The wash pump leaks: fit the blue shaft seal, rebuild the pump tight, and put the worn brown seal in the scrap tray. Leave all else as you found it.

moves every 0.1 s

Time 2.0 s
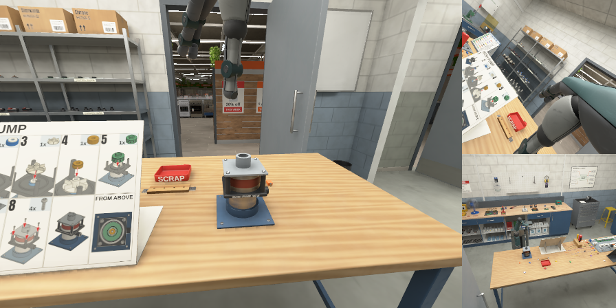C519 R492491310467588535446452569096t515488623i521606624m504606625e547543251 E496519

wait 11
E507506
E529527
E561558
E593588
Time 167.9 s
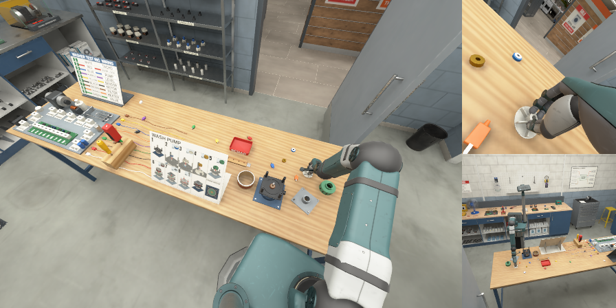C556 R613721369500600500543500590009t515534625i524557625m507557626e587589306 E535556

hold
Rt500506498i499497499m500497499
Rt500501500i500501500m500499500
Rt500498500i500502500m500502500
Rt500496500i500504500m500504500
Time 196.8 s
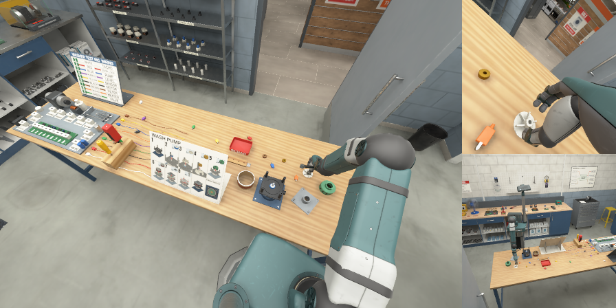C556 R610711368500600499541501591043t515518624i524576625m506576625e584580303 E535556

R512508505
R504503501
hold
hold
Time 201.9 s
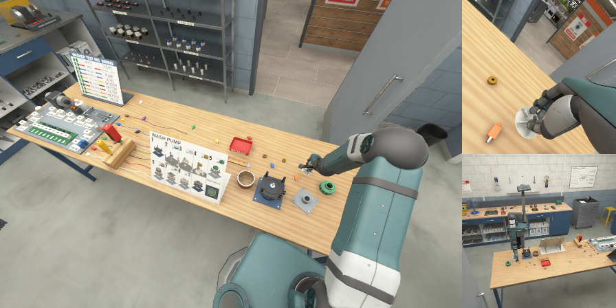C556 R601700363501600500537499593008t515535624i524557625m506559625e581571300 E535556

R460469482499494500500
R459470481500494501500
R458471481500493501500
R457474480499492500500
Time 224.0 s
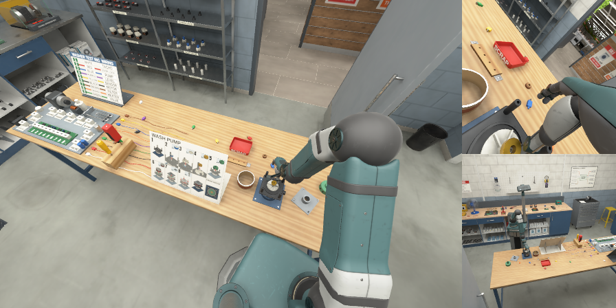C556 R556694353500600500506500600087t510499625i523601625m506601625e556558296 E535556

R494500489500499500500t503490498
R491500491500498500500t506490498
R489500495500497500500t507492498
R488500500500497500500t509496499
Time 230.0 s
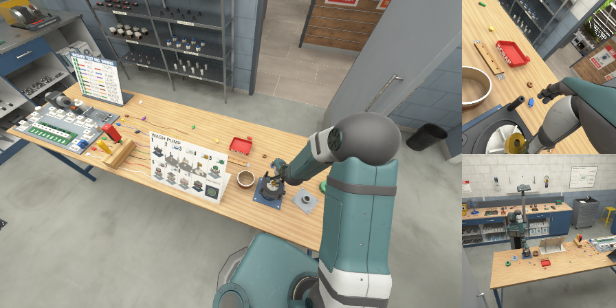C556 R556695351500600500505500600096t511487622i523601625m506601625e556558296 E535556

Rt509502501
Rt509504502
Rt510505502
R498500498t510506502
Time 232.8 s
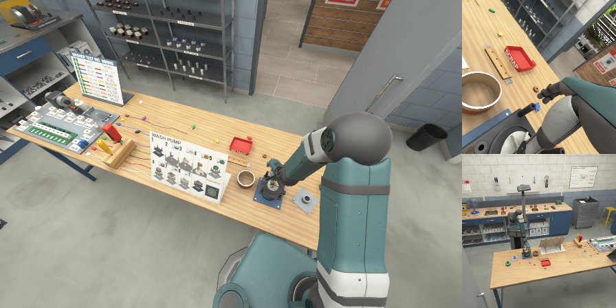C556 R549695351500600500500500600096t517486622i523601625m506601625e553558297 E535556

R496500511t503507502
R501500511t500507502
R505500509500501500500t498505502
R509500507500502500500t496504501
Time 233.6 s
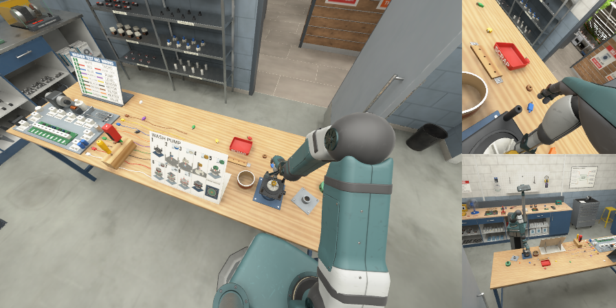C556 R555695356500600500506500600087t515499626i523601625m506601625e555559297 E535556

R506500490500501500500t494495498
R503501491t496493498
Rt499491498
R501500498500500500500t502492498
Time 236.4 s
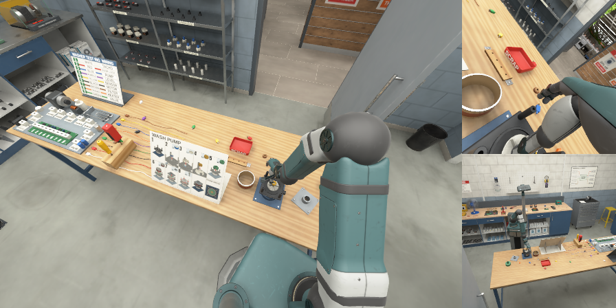C556 R549695352500600500501500600094t518492624i523601625m506601625e553558297 E535556

R500500507t493506501
R500500507
R502500506t492505501
R503500506t491505501
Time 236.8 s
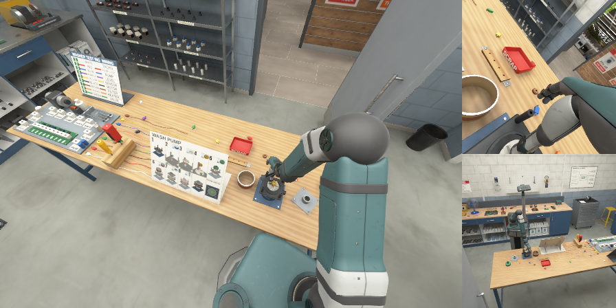C556 R550695354500600500501500600094t521492625i523601625m506601625e553559297 E535556

R504500506501500500500t489505500
R504499505t486506500
R504500504500500500500t483507500
R504500503t481507500
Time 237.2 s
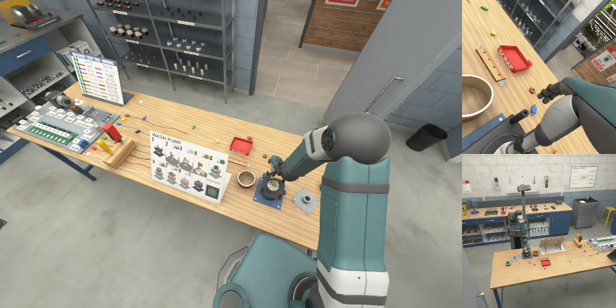C556 R553695356499600500504500600094t527491624i523601625m506601625e555559298 E535556

R499500500t479507500
Rt474507500
Rt472507499
Rt470507499
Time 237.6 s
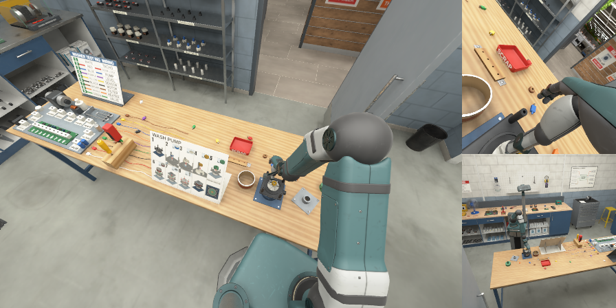C556 R553695356499600500505500600093t528493624i523601625m506601625e555559298 E535556

Rt468507498
Rt466507498
R494500502500496499500t467506498
R488498504500495499500t465506497
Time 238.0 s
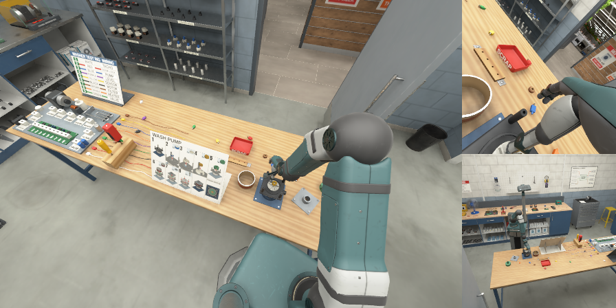C556 R553695356499600500505500600092t526494625i523601625m506601625e556559298 E535556

R484495504500494499500t463506496
R486488504t466506496
R488485502t498497499
R491484501t517494502
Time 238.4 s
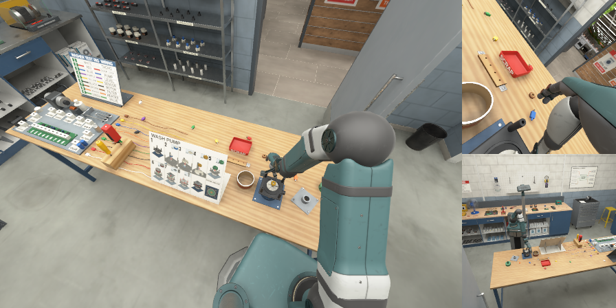C556 R548690357499600500500500600088t496498622i523601625m506601625e552557295 E535556

R494488500t520494503
R498494500500499500500t515496501
hold
hold
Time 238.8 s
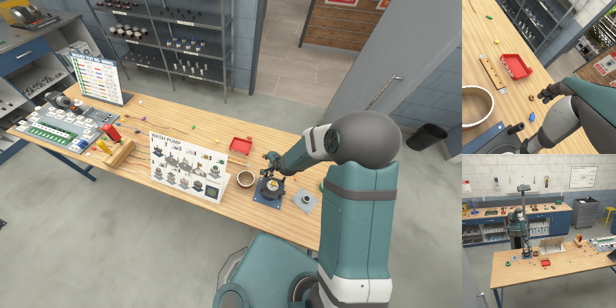C556 R547688357500600500500500600093t514493624i523601625m506601625e552554293 E535556

hold
hold
R502500495500498498500t501507500i500495500m500495500
R503500490501496496500t501514500i500487500m500488500
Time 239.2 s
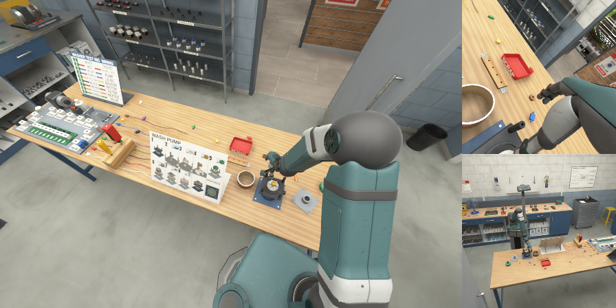C556 R548688356501600500497500600087t515496624i523598625m506598625e552554293 E535556

R503499487501495496500t500513500m500488500
R503499488501495496500t500513500i500488500m500488500
R503500488501495496500t500513500i500488500m500488500
R503500489501495496500t500513500i500488500m500488500
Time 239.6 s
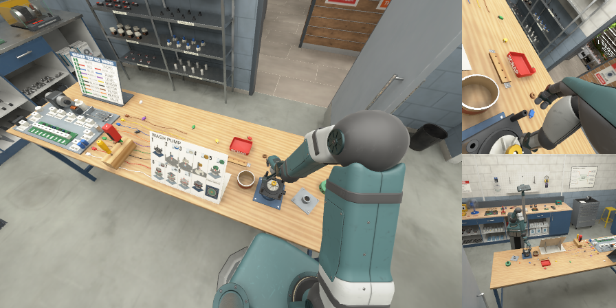C556 R549688351507600502490498599054t515513624i523581625m506582625e552553292 E535556

R502499489501495496500t500511500i500488500m500488500
R502499488500495496500t500502500i500498500m500498500
R503500488500495496500t501515497i500492499m500492498
R503500488500495495500t500502500i500496500m500496500
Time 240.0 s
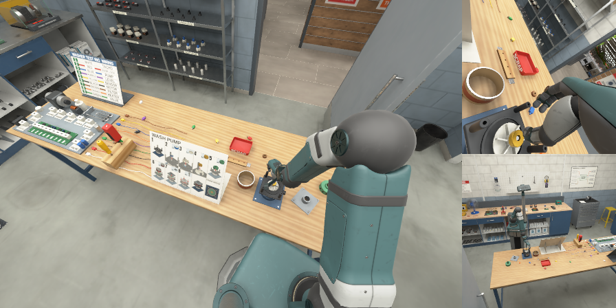C556 R550687346513599504482498598033t516525623i523572625m506573625e552551290 E535556

R503500489500495496500t500502500
R502500488500495496500t500507499i500495499m500495499
R502501489501495496500t502525493i499488497m500488496
R503502489500495496500t500504499i500497499m500497499
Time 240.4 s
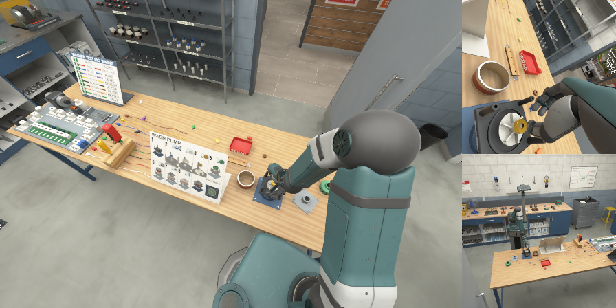C556 R552688341519598506475499597010t516538621i523563623m506564623e552550289 E535556

R503505491500496496500t499491502i501505501m500504501
R502508493500497497500i501508502m500508503
R501511496
R500512498t500496501
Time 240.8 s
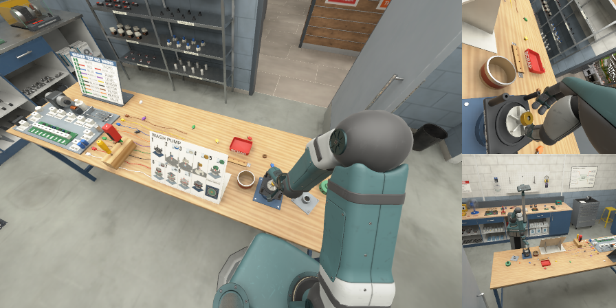C556 R552691339522597506471500596031t515524624i524570625m506570625e553552291 E535556

R500512500
R500511500
hold
R500502499
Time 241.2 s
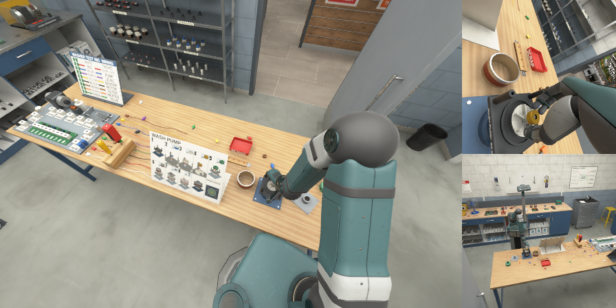C556 R552695339522597506471500596032t515523625i524570625m506571625e553556294 E535556

hold
hold
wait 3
R499500500500499500500
hold
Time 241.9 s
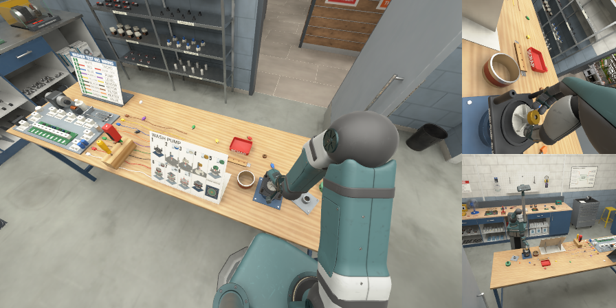C556 R552695339522597507471500596032t515523625i524570625m506571625e552556295 E535556

R500500500500500500500
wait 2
Rt500506500i500496500m500495500
hold
Rt500506500i500495500m500494500
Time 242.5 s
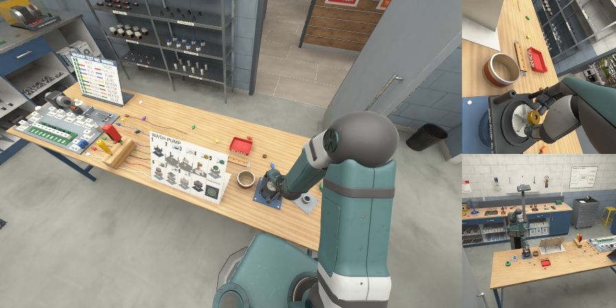C556 R552695339522597506471500596026t515527625i524567625m506567626e552556295 E535556

Rt500505500i500495500m500494500
Rt500505500i500495500m500495500
Rt500499500i500495500m500494500
Rt501507498i499497499m500497498
Rt502521493i498491497m500491496
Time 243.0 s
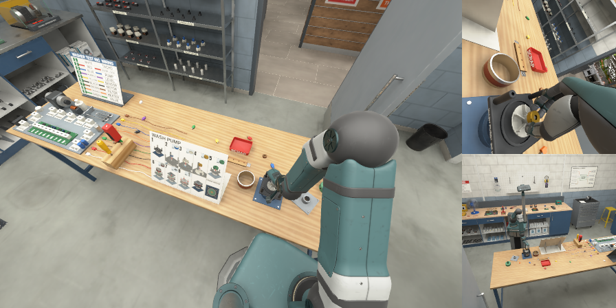C556 R552695339522597507471500596018t515530625i524563626m506562626e553556294 E535556

Rt504534486i497486494m499486492
Rt505535484i498483494m499484492
R500499500t505535484i498482493m499483492
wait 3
R500499500499506504500
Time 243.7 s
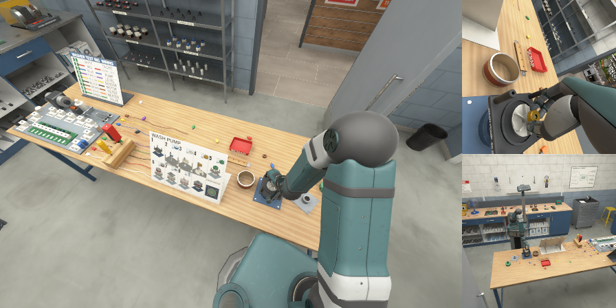C556 R552695339522597507471500596014t514532624i525562625m506561625e552556295 E535556

R501499501498512509500
R502499501498516512500
R502499501498519513500
R503499501499520514500t509534484
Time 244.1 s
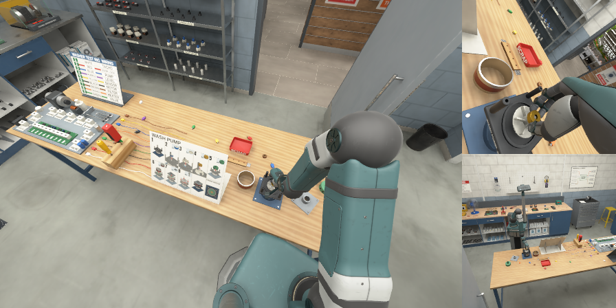C556 R552695339507600501493500600014t511532624i525561625m507561625e554555294 E535556

R503499500501521514500
R503499499502521514500
R503499499502520514500t513535484i496485494m499482491
R503499499503518513500
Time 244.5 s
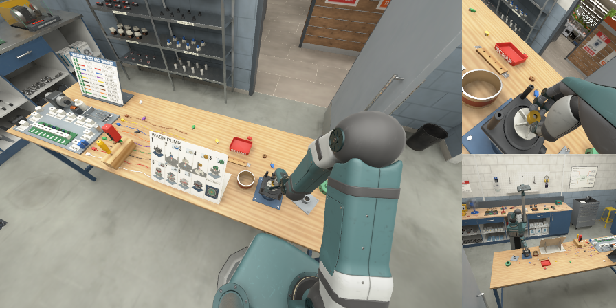C556 R552695339490599502519500598012t508534623i526560625m506561625e555556295 E535556

R502499499503515511500t516533484
R501500500502509507500
Rt518533484i495483493m497482491
R500499500
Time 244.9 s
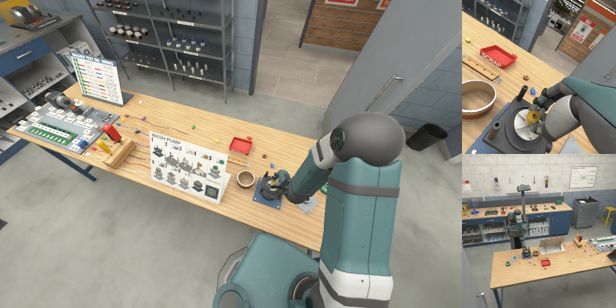C556 R553695339478597508536500593012t508534623i526561625m508561625e556557296 E535556

hold
R500500500500500500500t519533484i495482492
hold
Rt520533484
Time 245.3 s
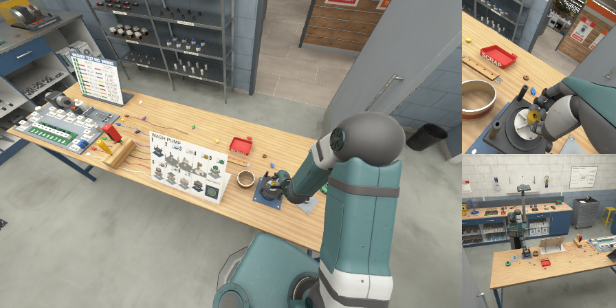C556 R553695339478597508536500593012t509534623i525561625m507561625e556557296 E535556

hold
Rt516529487i496483493m499485493
Rt508513497i498493498m499494498
Rt499500500i500501500m500501500
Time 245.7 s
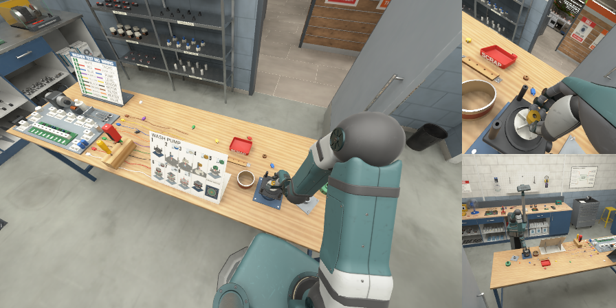C556 R553695339478597508536500593014t509533624i526562625m506561625e556557296 E535556

Rt499497500i500503500m500503500
Rt500496500i500505500m501504500
Rt504485500i499514500m500514500
Rt507472500i499524500m500525500
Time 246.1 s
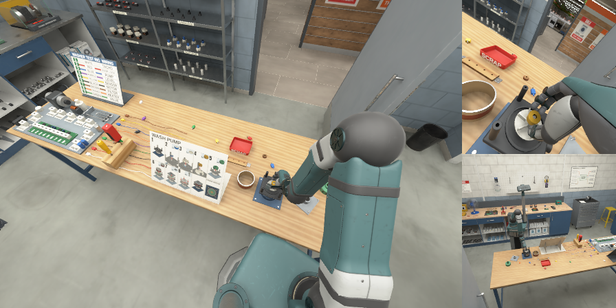C556 R553695339478597508536500593033t510524624i525572626m507571625e557557296 E535556

Rt506478500i499519500
R500500500t503488500i499510499m500511500
Rt501498500
Ri499500500
Rm500499500
hold
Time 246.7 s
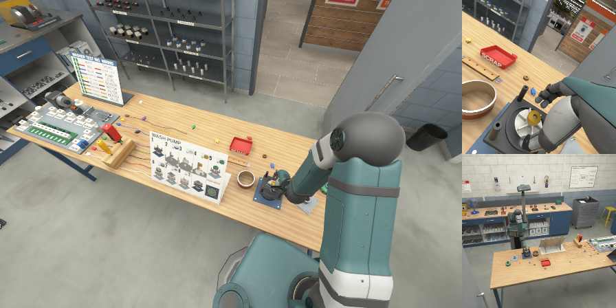C556 R553695339478597508536500593065t514507624i524586625m507587625e557557296 E535556

R500493500
R500485500t501500500
R503476500500501500500
R507471500500502500500
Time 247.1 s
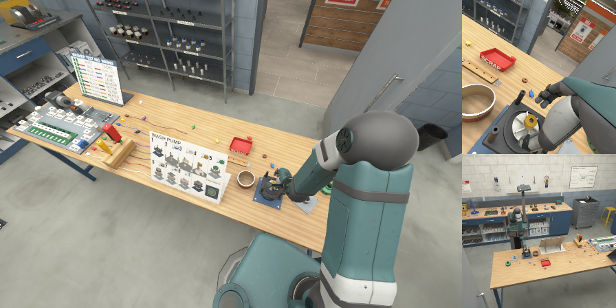C556 R553689339478597508536500593065t515507624i524586625m507586625e557552291 E535556

R517478501500504500500
R528490502500506499500
R540502504499508498500
R549509504499508497500
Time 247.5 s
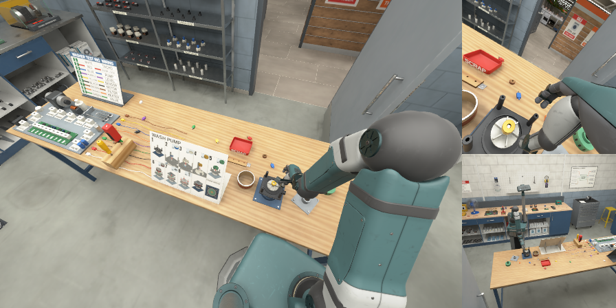C556 R564684340480598510544500590065t515507624i524586625m507586625e561548286 E535556

R554514504498507495500
R555516504498505494500
R555518504498504494500
R555519504497503494500
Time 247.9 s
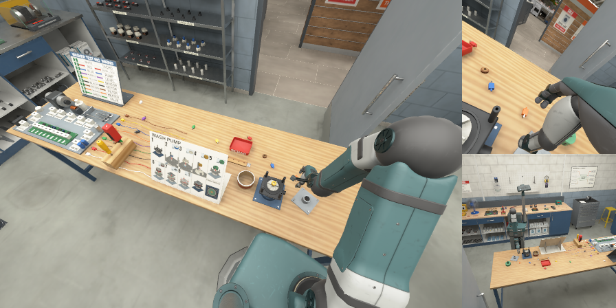C556 R586690342488599508551499586065t515507624i524586625m507586625e573554290 E535556

R555520503497503494500
R555519503497502494500
R554519503497502494500
R554519504497502495500
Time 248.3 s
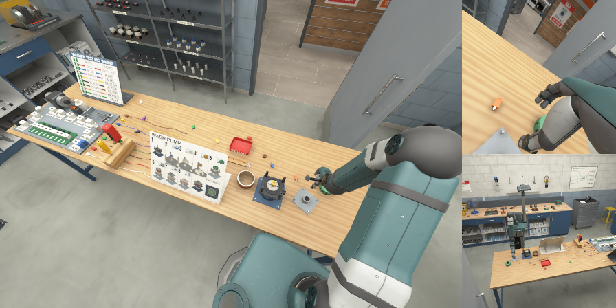C556 R608699344496600504554499584065t515507624i524586625m507586625e585563292 E535556

R553519504497503496500
R551518503498504497500
R542515501499504498500
R531511501499504499500
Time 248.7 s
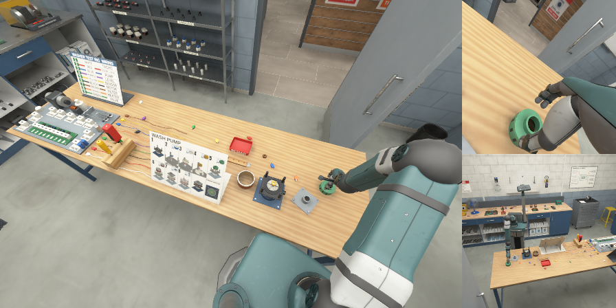C556 R628706346500600500558500581065t515507624i524586625m507586625e595572293 E535556

R518506500
R508502499
R502500499
hold
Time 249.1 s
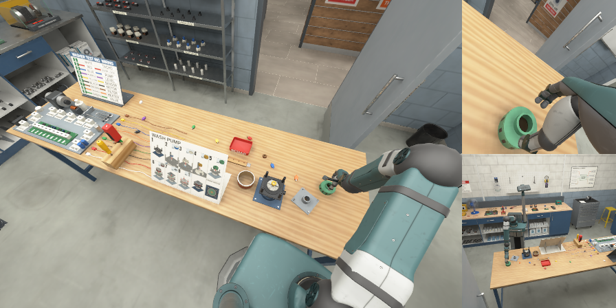C556 R633708346500600500560500580065t515507624i524586625m507586625e598575293 E535556

R500500500
R499505500
R499512499
R499517499
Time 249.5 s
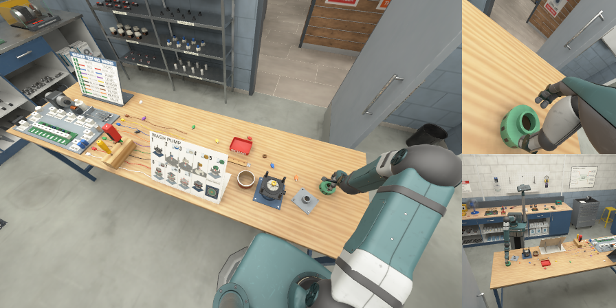C556 R633711345500600500560500580065t515507624i524586625m507586625e598576293 E535556

R500518499
R500512500
R500505500
hold
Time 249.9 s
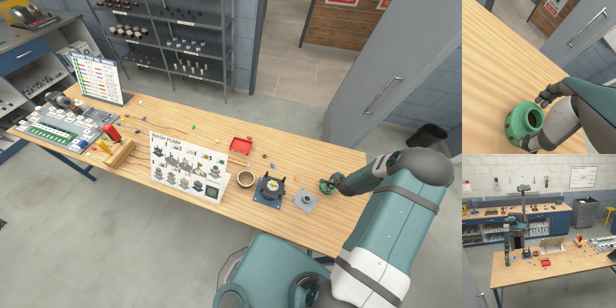C556 R633716345500600500560500580065t515507624i524586625m507586625e599581295 E535556

hold
Rt500505500i500497500m500496500
Rt500506500i500495500m500495500
Rt500506500m500495500
Rt500505500i500495500m500495500
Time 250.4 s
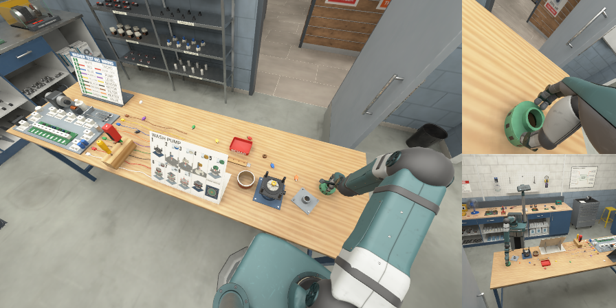C556 R633716345500600500560500580055t515512624i524582625m507582625e600581295 E535556

Rt500504500i500495500m500495500
Rt500504500i500495500m500495500
Rt500504500i500495500m500495500
Rt500504500i500495500m500495500
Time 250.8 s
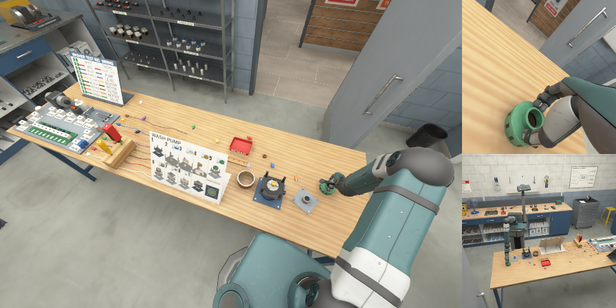C556 R633716345500600500560500580044t516517624i524576626m507575625e600581295 E535556

Rt500504500i500495500m500495500
Rt500503500i500495500m500495500
Rt500504500i500495500m500495500
Ri500495500m500495500
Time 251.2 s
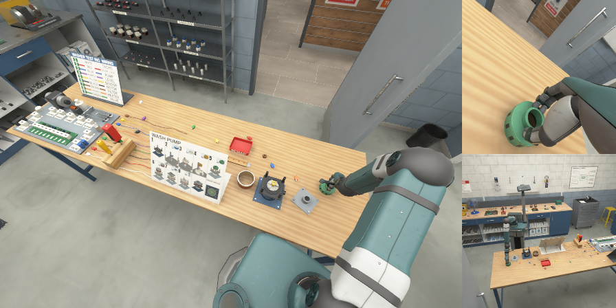C556 R633716345500600500560500580036t516520624i524570626m507570625e599581295 E535556

Rt500499500i500494500m500501500
Rt500505499i500497499m500498499
Rt501514498i499495499m500494498
Rt501518497i499495498m499493498
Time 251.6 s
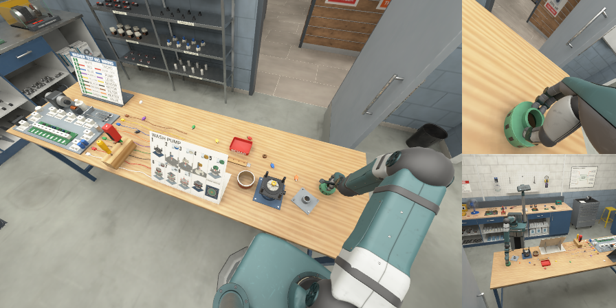C556 R633716345500600500560500580033t515521624i524569626m507569625e599581295 E535556

Rt501512498i499496499m500495499
Rt501513497i499494498m500494498
Ri499493498
hold
Rt501514497m500493498
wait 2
Rt501515497
hold
Rt501516497i499492499
Ri499492498m499492497
Rt501516496
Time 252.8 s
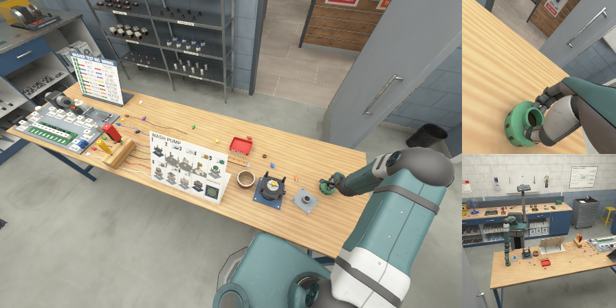C556 R633716345500600500560500580032t516522624i524569625m506569625e599581295 E535556

Rt501517496
hold
Ri499491498
R500499500t501518496
R500491500
R499480500
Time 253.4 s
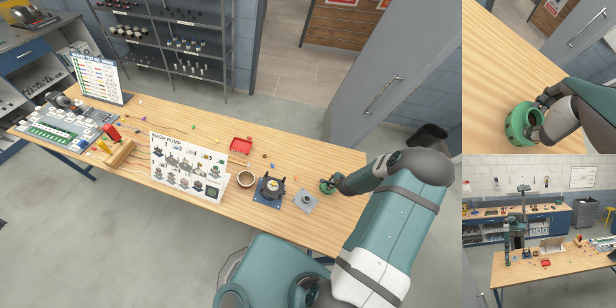C556 R633714345500600500560500580032t516522624i524569625m506569625e599580294 E535556

R492470499500499500500
R482465498500498500500
R468466498500495500500
R457471497500493500500
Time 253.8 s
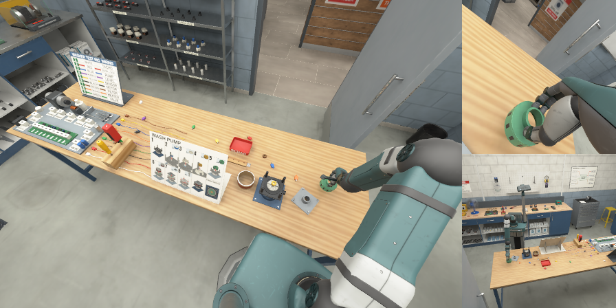C556 R625701345500600500557500582032t515522624i524569625m506569625e593567291 E535556

R450473497500491500500
R448474497499490500500
R447474497499490501500
R446475497499490501500
